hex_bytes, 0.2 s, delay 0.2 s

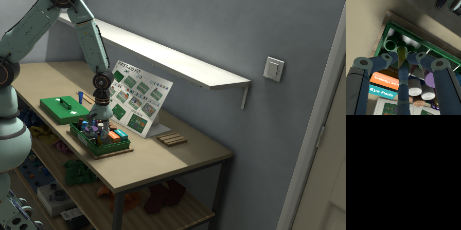R -216 701 1396, 0 100 2, -60 -1 80, 18, tips 0 -19 147, 13 8 146, -15 9 146. Base. Camera 779, 5 38 93, 99 -14 0

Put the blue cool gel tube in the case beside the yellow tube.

800800800800800800C6980080D806800800800800800800800800800
